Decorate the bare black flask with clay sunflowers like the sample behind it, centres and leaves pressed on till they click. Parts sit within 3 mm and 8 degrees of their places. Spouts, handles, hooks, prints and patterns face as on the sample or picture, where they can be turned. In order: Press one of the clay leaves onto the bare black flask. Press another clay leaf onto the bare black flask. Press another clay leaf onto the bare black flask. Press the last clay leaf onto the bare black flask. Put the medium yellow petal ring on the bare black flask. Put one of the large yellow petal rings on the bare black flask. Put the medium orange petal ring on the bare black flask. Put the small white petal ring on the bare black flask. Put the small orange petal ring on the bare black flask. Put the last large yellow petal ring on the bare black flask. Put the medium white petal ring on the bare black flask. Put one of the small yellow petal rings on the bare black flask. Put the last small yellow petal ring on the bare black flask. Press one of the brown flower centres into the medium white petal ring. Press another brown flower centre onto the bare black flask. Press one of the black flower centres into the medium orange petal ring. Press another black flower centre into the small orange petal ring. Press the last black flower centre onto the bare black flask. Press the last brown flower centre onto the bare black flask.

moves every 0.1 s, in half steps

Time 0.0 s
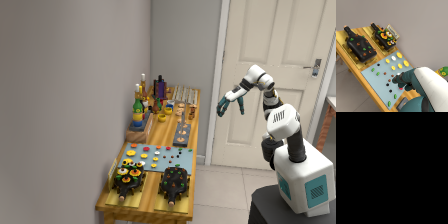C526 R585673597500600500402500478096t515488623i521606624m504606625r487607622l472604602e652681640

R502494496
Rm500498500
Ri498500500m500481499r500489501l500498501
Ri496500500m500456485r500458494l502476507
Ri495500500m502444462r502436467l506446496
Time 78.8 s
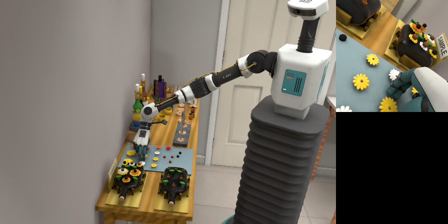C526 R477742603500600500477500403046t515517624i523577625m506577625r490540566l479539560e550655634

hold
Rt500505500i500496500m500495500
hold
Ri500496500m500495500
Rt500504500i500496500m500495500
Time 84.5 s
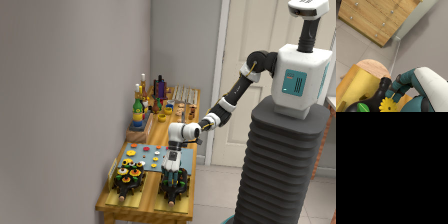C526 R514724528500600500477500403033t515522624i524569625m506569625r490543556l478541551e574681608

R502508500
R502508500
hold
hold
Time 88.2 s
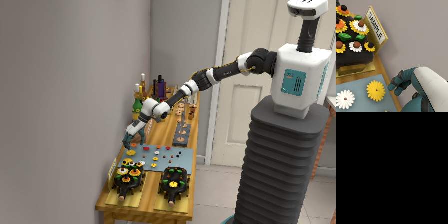C526 R464726601500600500414500448062t515508624i524585625m506585625r490540566l478540559e554650646

R469544547500516500500
R479540530502510500500
R490534518502506502500
R498528506
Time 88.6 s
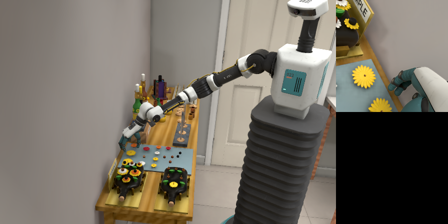C526 R459735608500600500410500456062t515508624i524585625m506585625r490540566l478540559e553657637

R502520502
R504508498
hold
R504496498
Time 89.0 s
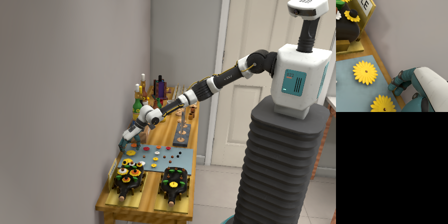C526 R459738609500600500410500456062t515508624i524585625m506585625r490540566l478540559e553659635

hold
R502496498500502500500
hold
hold
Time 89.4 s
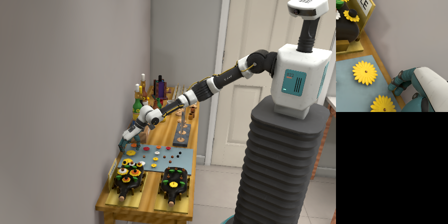C526 R458738609500600500410500457062t515508624i524585625m506585625r490540566l478540559e553659634

R504504498
R506512498
R506514498
R504506498
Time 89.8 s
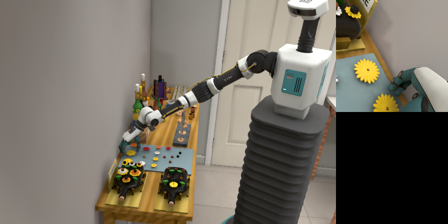C526 R459740609500600500410500457062t515508624i524585625m506585625r490540566l478540559e553660632

R504502498
hold
hold
R504494498t500506500i500494500m500495500
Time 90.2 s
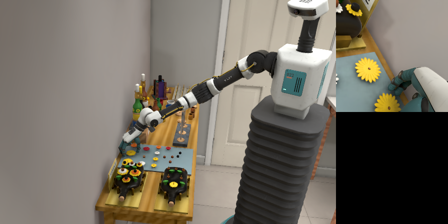C526 R458742609500600500410500457062t515508624i524585625m506585625r490540566l478540559e553660631

hold
Rm500495500
Rt500504500i500495500m500495500
Rt500499500i500495500m500495500
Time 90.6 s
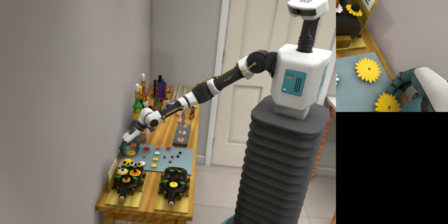C526 R458742609500600500410500457051t515513624i524579625m506579625r490540566l478540559e553660631

Ri500495500m500499500
Rt500504500i499500500
Rt500511499i499500500m500499499r500500497l501500498
Rt501512499i499499500m500497499
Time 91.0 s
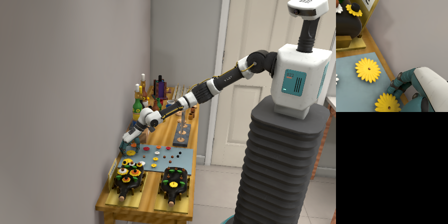C526 R458742609500600500410500457050t515514624i524578625m506578625r490540565l479540558e553660631

R504490498i500495499m500495499r500500497l501500497
R504484498r500500497
R504476500r500500497l500500498
R504474498t500509499r500500497l500500498
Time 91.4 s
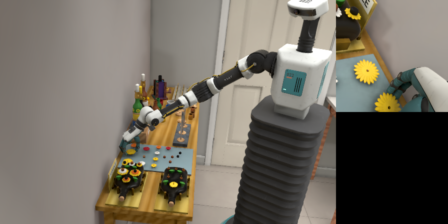C526 R459739609500600500410500457049t515514624i524578625m506578625r490540561l479540555e553660633

R508474494r500500497l500500498
R516476486
R528472474r500501497l500501498
R541468463
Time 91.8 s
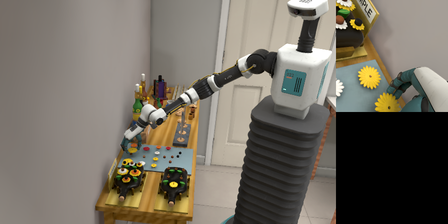C526 R461735606500600500410500457049t515514624i524578625m506578625r490540559l479540553e555658639

R553464447
R565464433r500501499l500501498
R573462423
R579460419
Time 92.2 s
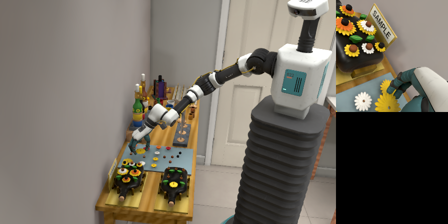C526 R475728592499600500410500457049t515514624i524578625m506578625r490541557l478542551e559655648

R582462415r499501499
R582466413
R582470413
R582472415
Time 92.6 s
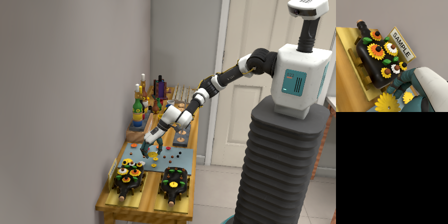C526 R491721575499600500410500457049t515514624i524578625m506578625r490542556l478542551e563659648

R582478415
R580482413
R580488411
R580492415
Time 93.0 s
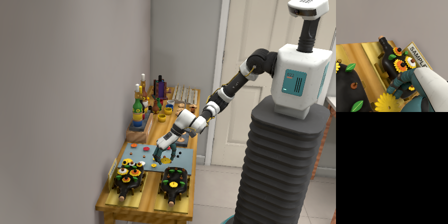C526 R505718560500600500410500457049t515514624i524578625m506578625r490542556l478542551e575676635

R577496419
R571498425
R557502439
R545506453
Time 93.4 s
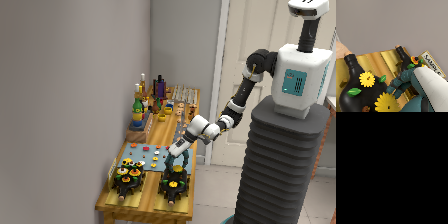C526 R520718544500600500410500457049t515514624i524578625m506578625r490542556l478542551e591687616

R531512469
R520514480
R510512490
R504510496
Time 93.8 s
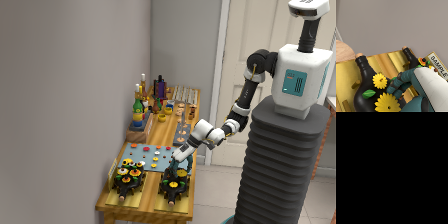C526 R523721540500600500410500457049t515514624i524578625m506578625r490542556l478542551e597689610

R502506500
hold
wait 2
R502498498
R500502498
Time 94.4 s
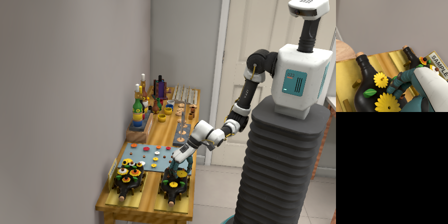C526 R523722540500600500410500457049t515514624i524578625m506578625r490542556l478542551e598689610

R500504498
R502506500
R502508500
R502510500
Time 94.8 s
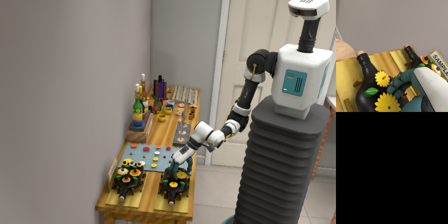C526 R523724540500600500410500457049t515514624i524578625m506578625r490542556l478542551e598689610

R502508500
R502506498
R502504498
hold
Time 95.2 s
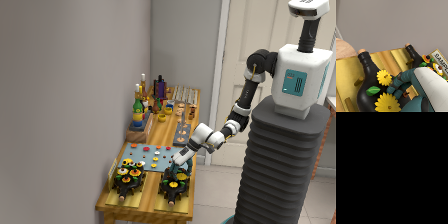C526 R523726540500600500410500457049t515514624i524578625m506578625r490542556l478542551e598690610

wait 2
Rt501504500i500498500m500498500
Rt501500500i500499500m500499500
Rt500498500i500502500m500502500
Rt500496500i500504500m500504500
Ri500504500m500504500
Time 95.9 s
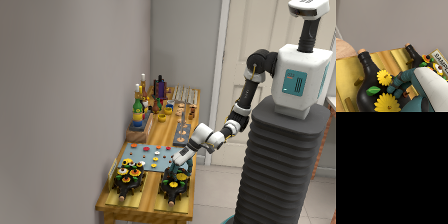C526 R523726540500600500410500457053t515512624i524580625m506580625r490542556l478542551e598690610

Rm500503500
Rm500502500
Rm500502500
R500492500
R500486500
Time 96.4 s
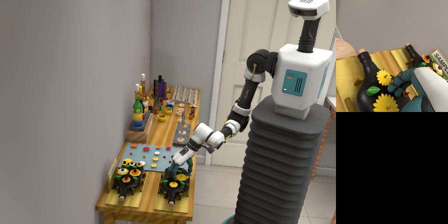C526 R523726540500600500410500457058t515510624i524582625m506583625r490542556l478542551e598690610

R498474502t500506500i499495500m500496500r500498510l501497509
R496460508
R488456520m500495500
R477462534t500503500m500499500
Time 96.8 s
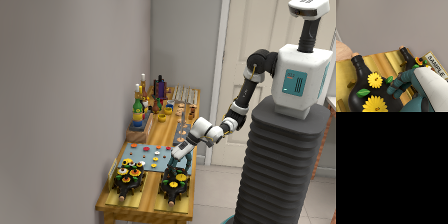C526 R521719543500600500410500457048t515515624i523578625m506579625r490540566l479539559e595689612

R465472549500502500500t500512498i500494499m500495499r500500499l500501499
R453478567500504500500t500505500i500498500m500498500r501500500l500501500
R445486579500506500500t500512498i500494500m500493499r500500498l500501498
R438494589t499494501i500503501m500501501r500500501l500500501
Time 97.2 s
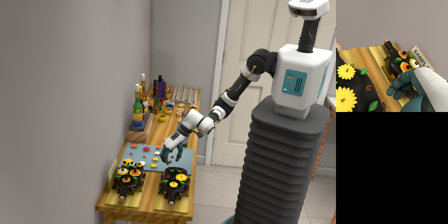C526 R513715555500600500409500459037t516523624i523574625m506575625r490540565l479539559e582681630

R434500593500504500500
R434506595500506500500
R432510595500506500500
R432516595502506500500
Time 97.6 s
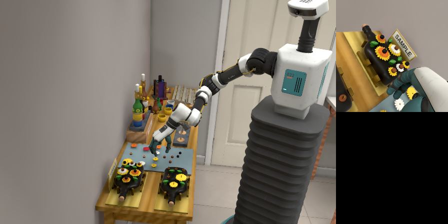C526 R498718577500600500407500462045t514517624i523577626m506577625r490540566l478539560e565658652

R432518595502504500500
R432522595500504500500
R432524593500506502500
R432526595500506502500
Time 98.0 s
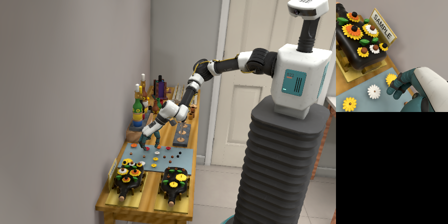C526 R485722594500600500406500465045t514517624i523577626m506577625r490540566l478539560e556638658

R434528595500506500500
R434528595500504500500
R436528591500504502500
R440528585502504502500
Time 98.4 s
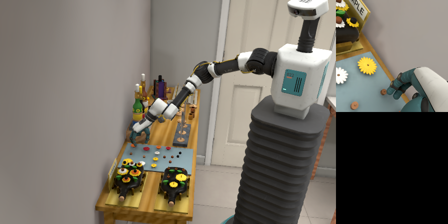C526 R472728613500600499405500468046t514517624i523577626m506577625r490540566l478539560e556641657

R451526573502504502500
R461526557502504500500
R471522543
R484520526
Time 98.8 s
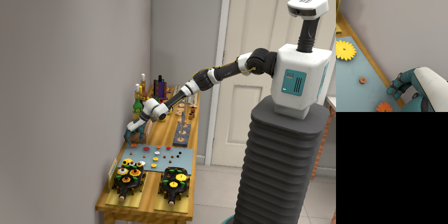C526 R462734626501600500404500471046t514517624i523577626m506577625r490540566l478539560e556649650

R494516512
R500512502
R502504500
hold
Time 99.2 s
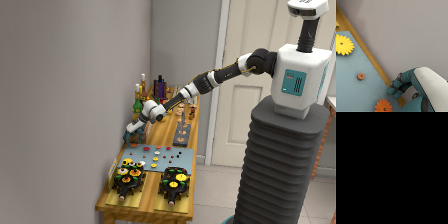C526 R461738628500600500404500471046t514517624i523577626m506577625r490540566l478539560e556653646

hold
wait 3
R506494496
hold
hold
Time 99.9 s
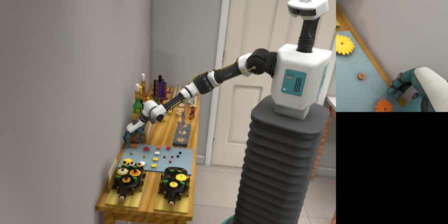C526 R461738628500600500404500471046t514517624i523577626m506577625r490540566l478539560e556653646

R504494496
hold
hold
R504504498
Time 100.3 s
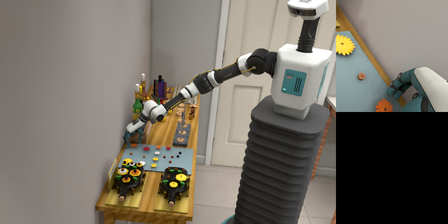C526 R461738628500600500404500471046t514517624i523577626m506577625r490540566l478539560e556653646

R504514498500502500500
R504516498
R504508496
R504502498
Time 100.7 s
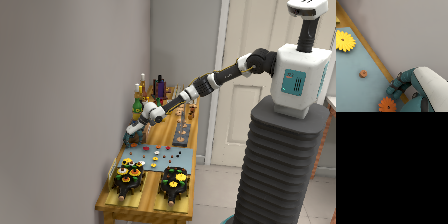C526 R461741628500600500404500471046t514517624i523577626m506577625r490540566l478539560e556656643

R504498498
hold
Rt501506500i500495500m500495500
hold
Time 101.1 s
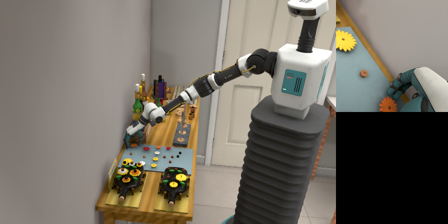C526 R461741628500600500404500471041t515519624i523574626m506575625r490540566l478539560e556656643

Ri500495500m500495500
Rt500505500i500494500m500495500
Rt500499500i500494500m500494500
Rt500501500i500499500m500499500
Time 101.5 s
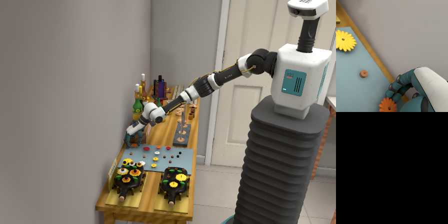C526 R461741628500600500404500471035t515520625i524569626m506570626r490540566l478539560e556656643

Rt500506499i500499499m500498499r500500499l501500499
Rt501512498i500498499m500497498r500500497l501500497
Rt501511498i500497499
R504490498i499495499m500495498r500500497
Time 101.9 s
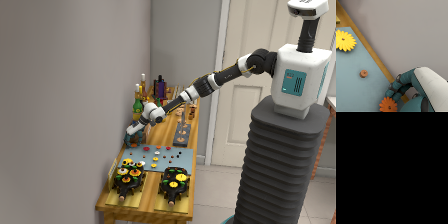C526 R461741628500600500404500471033t515523624i524570625m506571625r490540563l479539557e556656643

R504484498r500500497l501500497
R504476498
R506474496r500500497
R508472492i500495499r500500497l500500498
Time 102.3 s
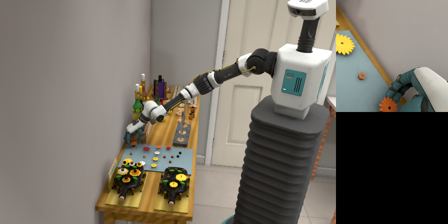C526 R461738628500600500404500471033t515523624i523570625m506571625r490540560l479539555e556653646

R512472484
R525474470
R535472457r500501498l500501498
R547470437
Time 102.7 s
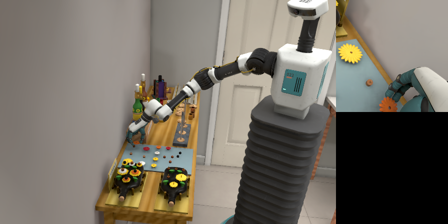C526 R465734623500600500404500471033t515523624i524570625m506571625r490540558l479540553e557649652

R555466423
R566468413
R570466405498500500500r499501499l500501499
R572468403
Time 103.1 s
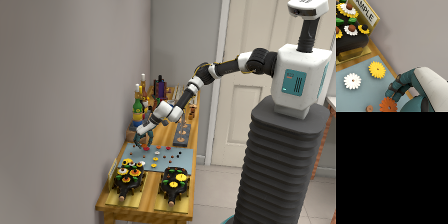C526 R478727604500600500404500471033t515523624i524570625m506571625r490541557l478541551e558643657

R572468401
R572470403m500495499r500502499
R570472403
R570476403
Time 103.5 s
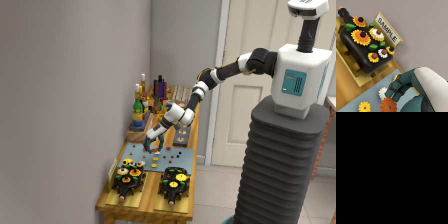C526 R492722584500600500404500471033t515523624i524570625m507571625r490543556l478541551e562650656

R570480401
R570484401
R570486403
R570490401
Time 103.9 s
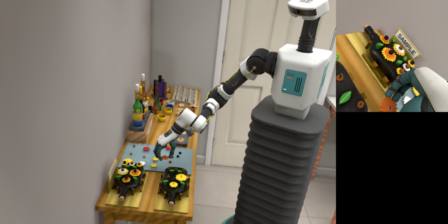C526 R506719565500600500404500471033t515523624i524570625m507571625r490543556l478541551e575673641

R570494401
R566500407
R559502417
R549506431
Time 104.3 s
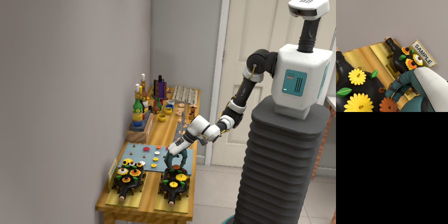C526 R519719547500600500404500471033t515523624i524570625m507571625r490543556l478541551e592687616

R539506447
R529508465
R518508478
R508508490
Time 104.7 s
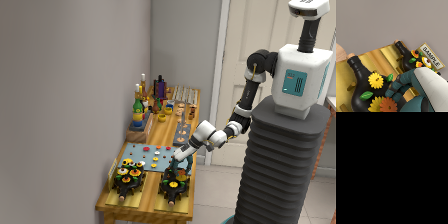C526 R523721540500600500404500471033t515523624i524570625m507571625r490543556l478541551e600690606

R502506496
hold
hold
R502498500
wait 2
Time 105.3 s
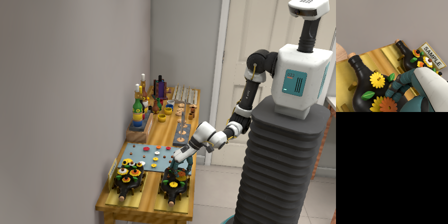C526 R523722540500600500404500471033t515523624i524570625m507571625r490543556l478541551e600690605

hold
hold
R500498500
R500500500
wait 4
R502500498
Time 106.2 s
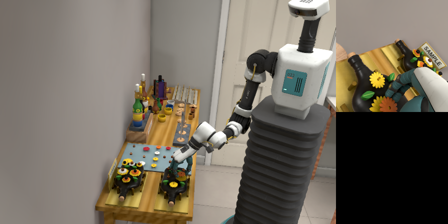C526 R523722540500600500404500471033t515523624i524570625m507571625r490543556l478541551e600690606

R502504498
R502506498
R502506500
R502506500
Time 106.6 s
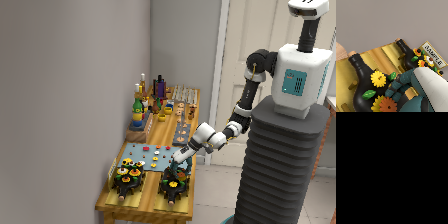C526 R523724540500600500404500471033t515523624i524570625m507571625r490543556l478541551e600690606

R502504500
hold
hold
Rt501505499i499498499m500497499
Rt500499500i500499500m500499500
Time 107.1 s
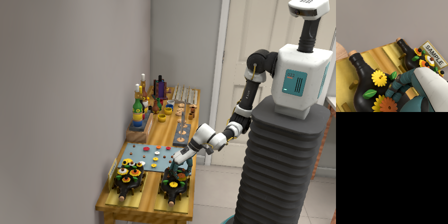C526 R523725540500600500404500471033t515523624i524570625m507571625r490543556l478541551e600690606

Rt500498500i500502500m500502500
Rt500496500i500504500m500505500
Ri500504500
Ri500503500
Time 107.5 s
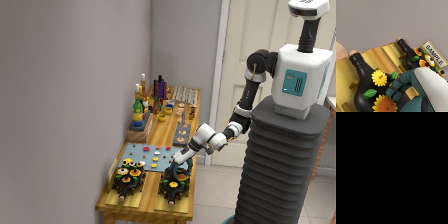C526 R523725540500600500404500471040t515519624i524573625m507574625r490543556l478541551e600690606

hold
hold
R502492498
R502486498
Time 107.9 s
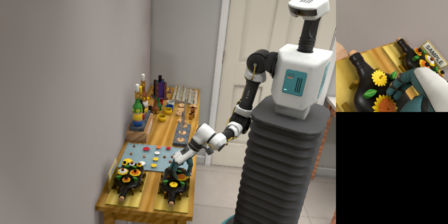C526 R523725540500600500404500471042t515518624i524574625m507575625r490543556l478541551e600690606

R500480502t500506499i500498500m500497499r500497510l501498509
R498478508500502500500t500515497i499494499m499493498r500498508l501498507
R492482522502506500500t500505500i500498500m500498500r500498508l500498507
R485484536500510500500t500510498i499495499m500495499r500500501l500500501
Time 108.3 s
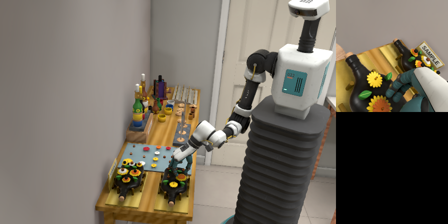C526 R523721542500600500404500473028t516528623i523570625m506571624r490540564l479539558e599690607

R479490552500514500500t499493501i500502500m500502501r500500502l500500502
R473492568500518500500i500502501
R467498581500520500500
R462500593500524500500t500496501
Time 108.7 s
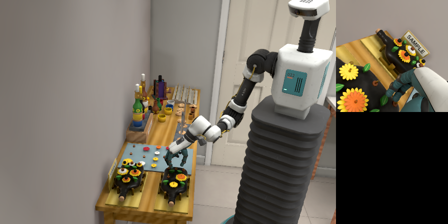C526 R517720555500600500401500484035t515522624i523573626m506572625r490540566l479539560e592687621

R462506597502526500500
R460510597502526500500
R460516597500526500500
R460520597500526502500
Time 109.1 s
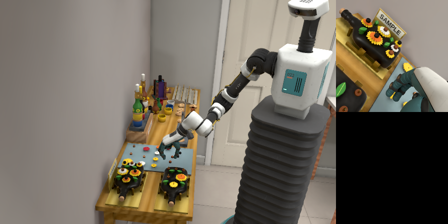C526 R509722575500600500400500502037t515520624i523573626m506573625r490540566l479539560e581676641

R460524597502526502500
R460526597502526500500
R460528593500524500500
R462528587500522500500
